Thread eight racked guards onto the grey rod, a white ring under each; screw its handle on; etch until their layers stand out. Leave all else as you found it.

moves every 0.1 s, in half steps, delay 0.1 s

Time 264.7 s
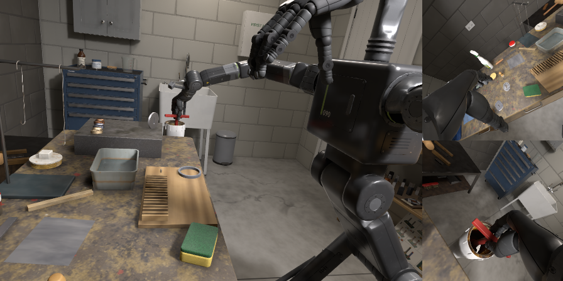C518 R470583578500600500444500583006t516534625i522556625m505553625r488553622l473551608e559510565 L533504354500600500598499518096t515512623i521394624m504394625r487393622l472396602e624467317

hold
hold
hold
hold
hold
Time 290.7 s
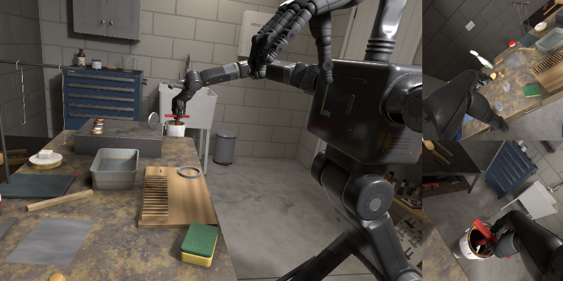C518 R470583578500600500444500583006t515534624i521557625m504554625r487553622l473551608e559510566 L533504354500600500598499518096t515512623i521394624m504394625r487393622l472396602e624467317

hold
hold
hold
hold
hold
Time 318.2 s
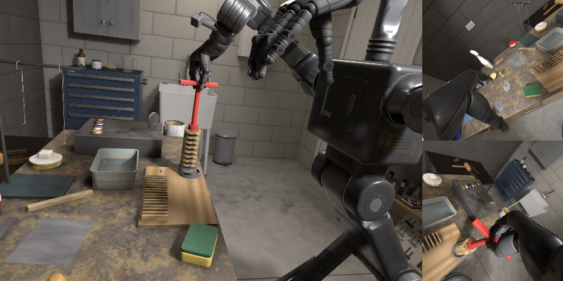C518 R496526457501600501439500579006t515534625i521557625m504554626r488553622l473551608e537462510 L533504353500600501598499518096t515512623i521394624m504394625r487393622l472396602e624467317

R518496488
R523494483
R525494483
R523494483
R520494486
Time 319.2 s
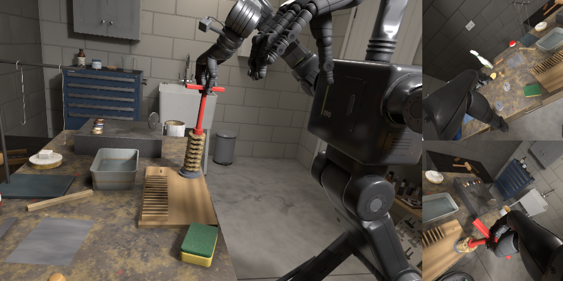C518 R500528453500600501439500579006t515534625i521557625m504554626r488553622l473551608e537462507 L533504353500600501598499518096t515512623i521394624m504394625r487393622l472396602e624467317

R481494516498500500500t503531486
R484494513
R490496510
R493498507
R499500504
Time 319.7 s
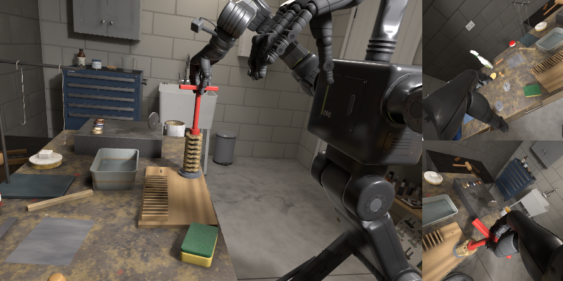C518 R496528456501600500439501579006t515534625i521557625m504554625r488552622l473551608e536464509 L533504353500600501598499518096t515512623i521394624m504394625r487393622l472396602e624467317

hold
hold
hold
hold
hold
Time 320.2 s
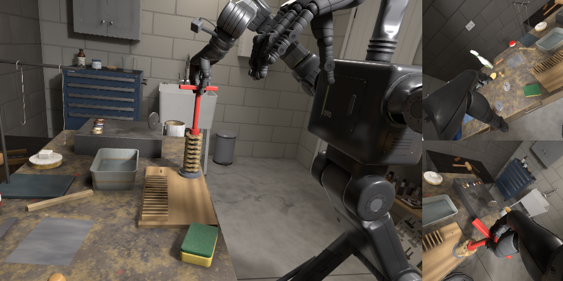C518 R496528456501600500439500579006t515534624i521557625m504553625r488552622l473551608e536464509 L533504353500600501598500518096t515512623i521394624m504394625r487393622l472396602e624467317

hold
hold
hold
hold
hold
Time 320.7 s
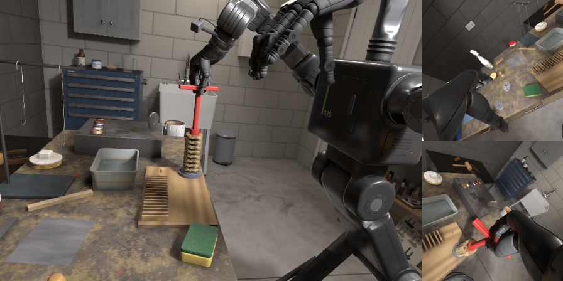C518 R496528456501600500439500579006t515534624i521557625m504553625r488552622l473551608e536464509 L533504353500600501598500518096t515512623i521394624m504394625r487393622l472396602e624467317

hold
hold
hold
hold
hold
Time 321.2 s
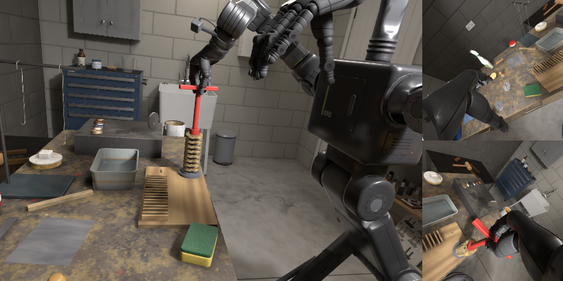C518 R496528456501600500439500579006t515534624i521557625m504553625r488552622l473551608e536464509 L533504353500600501598500518096t515512623i521394624m504394625r487393622l472396602e624467317

hold
hold
hold
hold
hold
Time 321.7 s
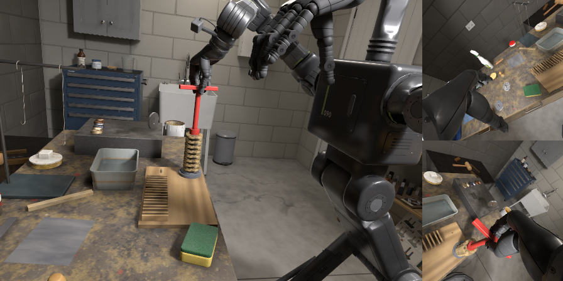C518 R496528456501600500439500579006t515534624i521557625m504553625r488552622l473551608e536464509 L533504353500600501598500518096t515512623i521394624m504394625r487393622l472396602e624467317

hold
hold
hold
hold
Rt501530487m500497499
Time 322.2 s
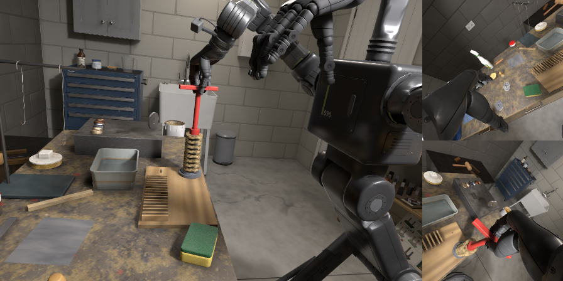C518 R496528456501600500439500579006t515534624i521557625m504553625r488552622l473551608e536464509 L533504353500600501598500518096t515512623i521394624m504394625r487393622l472396602e624467317

hold
hold
hold
R500492502500500500500
hold
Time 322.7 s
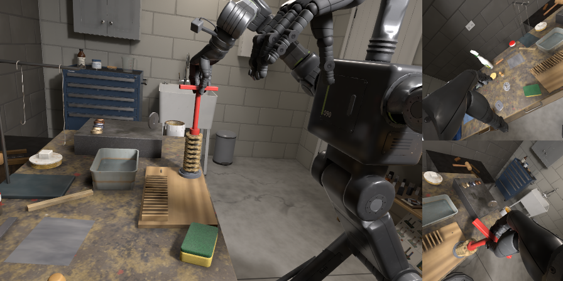C518 R496528456501600500439501579006t515534624i520557625m504553625r488552622l473551608e536464509 L533504353500600501598500518096t515512623i521394624m504394625r487393622l472396602e624467317

hold
hold
hold
R502492502500500500500
hold
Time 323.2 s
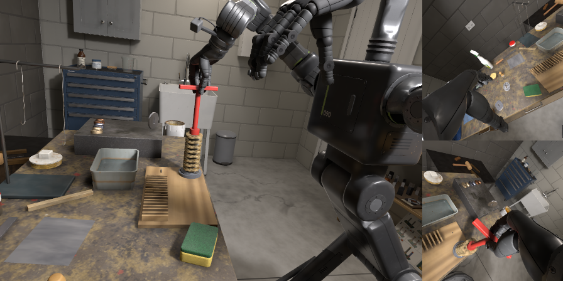C518 R496528456501600500439501579006t515534624i520557625m504553626r488552622l473551608e536464509 L533504353500600501598499518096t515512623i521394624m504394625r487393622l472396602e624467317

hold
hold
R502492502500500500500
hold
hold
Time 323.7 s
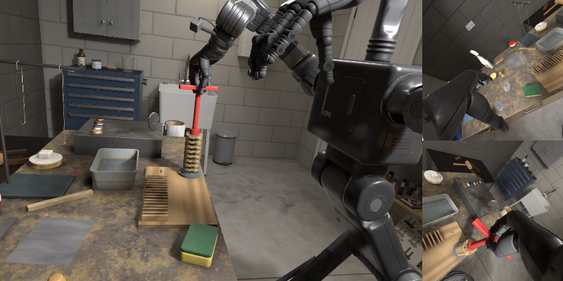C518 R496528456502600500439502579006t515534624i520557625m504553626r488553622l473551608e535464509 L533504353500600501598499518096t515512623i521394624m504394625r487393622l472396602e624467317

hold
Ri499478489
R503500504500500502500t500515495i500488495m500498499r500498499
R501506504501500504500t500499500i499500500m500501500r500501500
Ri499501500l500501500
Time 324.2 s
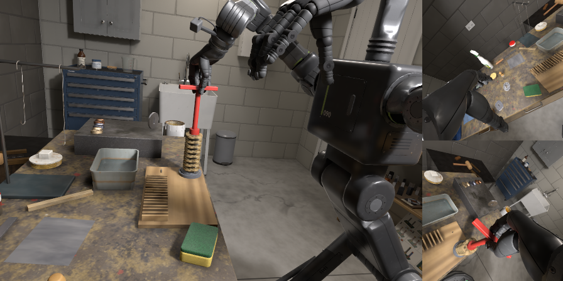C518 R496528456501600500439501579006t515534624i522557626m504554626r488553622l473551608e535464509 L533504353500600501598499518096t515512623i521394624m504394625r487393622l472396602e624467317

R500506502t500498500i499501500m500502500r500502500l500502500
Ri500502499m500503500r500502500l500503500
Rt500497499i500503499m500504500r500503500l500504500
Rt500493499i500509499m500513500r500511499l499513501
Rt500489500i500514500m500519499r500516500l499514501
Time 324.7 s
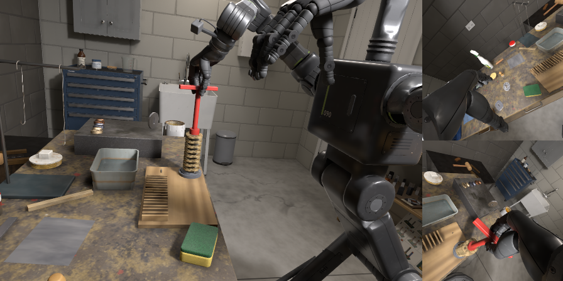C518 R496529456500600500439500579014t515530624i521561625m503558625r488556622l473555608e535464509 L533504353500600501598500518096t515512623i521394624m504394625r487393622l472396602e624467317

Rt500486500i500516500m501520499r500519500l499520501
Rt500488500i500513500m501514500r500512500l500513501
Rt500492500i500507500r500510499l500513500
Rm500502501l500508499
Rr500504500
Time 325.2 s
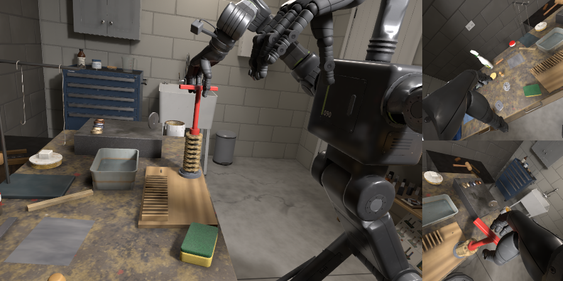C518 R496529456501600500439500579051t515514624i521580625m504580625r488578621l472579610e535464509 L533504353500600501598500518096t515512623i521394624m504394625r487393622l472396602e624467317

hold
hold
hold
R500494502
R500486502
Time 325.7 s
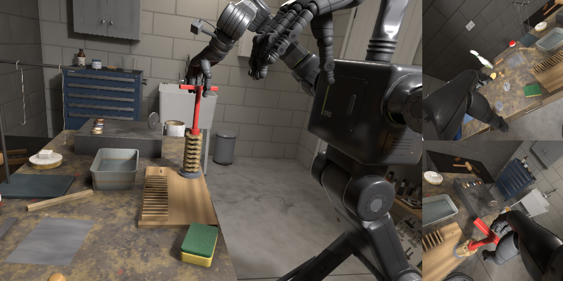C518 R496529456501600500439500579052t515513624i521580625m504580626r488581622l472583609e535464509 L533504353500600501598500518096t515512623i521394624m504394625r487393622l472396602e624467317

R502470502
R507450503
R520440507e531464502
R540444509e546452506
R565458512e547454514
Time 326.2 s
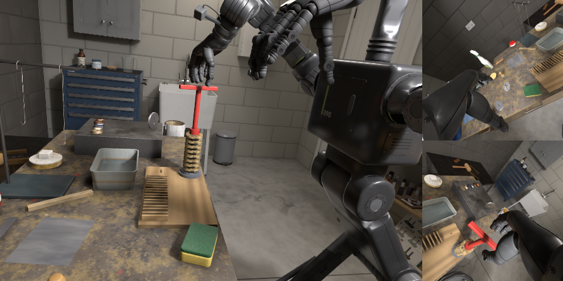C518 R498520457500600500439500579052t515513624i521580625m504580626r488581622l472583609e538461510 L533504353500600501598499518096t515512623i521394624m504394625r487393622l472396602e624467317

R586474516e541468523
R593484519e538474528
R589490518
R572492515
R551494511
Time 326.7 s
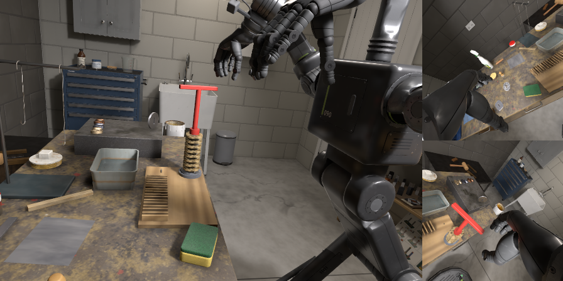C518 R518515460500600500439500579052t515513624i521580625m504580626r488581622l472583609e548452515 L533504353500600501598500518096t515512623i521394624m504394625r487393622l472396602e624467317

R528498507
R511498504
hold
hold
hold
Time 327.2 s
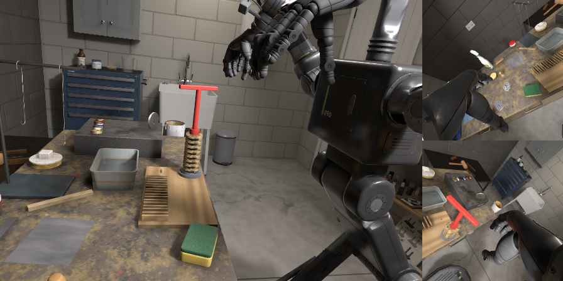C518 R523514461500600500439500579052t515513624i521580625m504580626r488581622l472583609e551451517 L533504353500600501598500518096t515512623i521394624m504394625r487393622l472396602e624467317

R500500502
hold
hold
hold
hold
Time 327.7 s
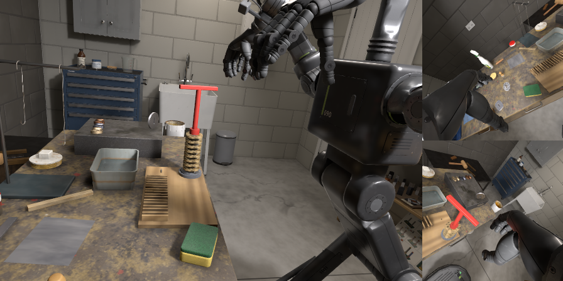C518 R523514461500600500439500579052t515513624i521580625m504580626r488581622l472583609e551451517 L533504353500600501598500518096t515512623i521394624m504394625r487393622l472396602e624467317

hold
hold
hold
hold
hold
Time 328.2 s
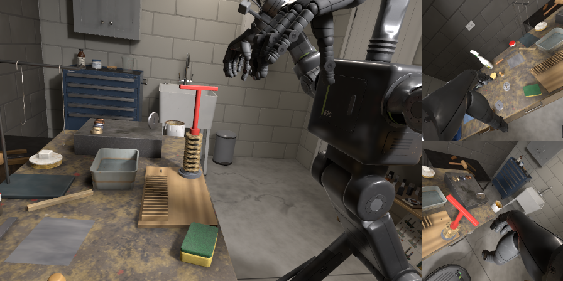C518 R523514461500600500439500579052t515513624i521580625m504580626r488581622l472583609e551451517 L533504353500600501598500518096t515512623i521394624m504394625r487393622l472396602e624467317

hold
hold
hold
hold
